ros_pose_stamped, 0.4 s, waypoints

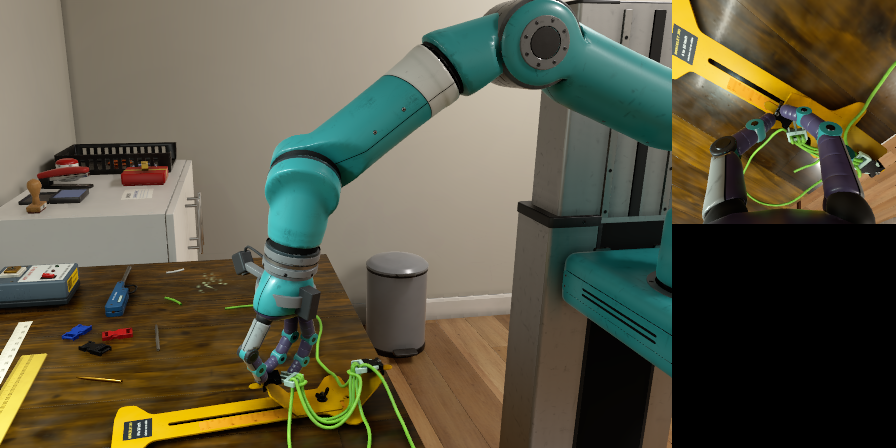R 33 -535 807, -8 -17 -98, -62 78 -8, 16, tips 0 -16 120, 10 3 121, -10 25 124. Camera 659 -571 1149, -95 17 -26, 17 99 0
pose: {position: {x: 0.0331, y: -0.5349, z: 0.8074}, orientation: {x: 0.327, y: -0.940, z: 0.067, w: 0.066}}
gripper: {position: 0.0157}
thumb: {thumb_x: 0.0000, thumb_y: -0.0159, thumb_z: 0.1202}
index: {index_x: 0.0097, index_y: 0.0030, index_z: 0.1211}
middle: {middle_x: -0.0097, middle_y: 0.0253, middle_z: 0.1240}

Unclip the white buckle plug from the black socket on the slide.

pose: {position: {x: 0.0343, y: -0.5330, z: 0.8140}, orientation: {x: 0.339, y: -0.937, z: 0.059, w: 0.059}}
gripper: {position: 0.0218}
thumb: {thumb_x: 0.0000, thumb_y: -0.0197, thumb_z: 0.1203}
index: {index_x: 0.0097, index_y: 0.0066, index_z: 0.1213}
middle: {middle_x: -0.0097, middle_y: 0.0297, middle_z: 0.1242}
